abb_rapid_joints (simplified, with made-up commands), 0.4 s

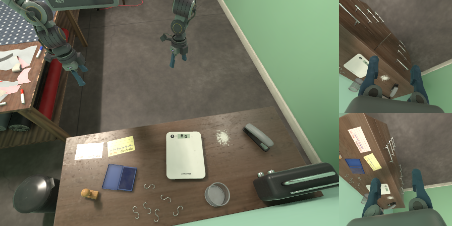R joints 125 -1 46 103 34 -21 101, 366 -19 305, 6 11 -99, -100 -4 -6, 68. L joints 84 94 80 121 69 10 151, 261 398 238, 12 -2 -99, -57 81 -9, 70. Torso joints 777. Base. Camera 895 294 838, -50 4 -86, 11 99 -1
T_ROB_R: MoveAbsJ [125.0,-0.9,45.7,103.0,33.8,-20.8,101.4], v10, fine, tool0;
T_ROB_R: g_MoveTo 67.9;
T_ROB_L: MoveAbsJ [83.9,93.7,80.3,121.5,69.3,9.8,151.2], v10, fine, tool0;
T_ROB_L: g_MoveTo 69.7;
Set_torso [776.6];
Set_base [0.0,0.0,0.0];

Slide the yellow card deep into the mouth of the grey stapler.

T_ROB_R: MoveAbsJ [131.1,-2.0,38.2,103.0,29.3,-22.1,72.8], v150, fine, tool0;
T_ROB_R: g_MoveTo 48.6;
T_ROB_L: MoveAbsJ [86.0,82.8,80.1,119.0,65.7,7.4,127.4], v200, fine, tool0;
T_ROB_L: g_MoveTo 50.0;
Set_base [0.0,0.1,0.0];
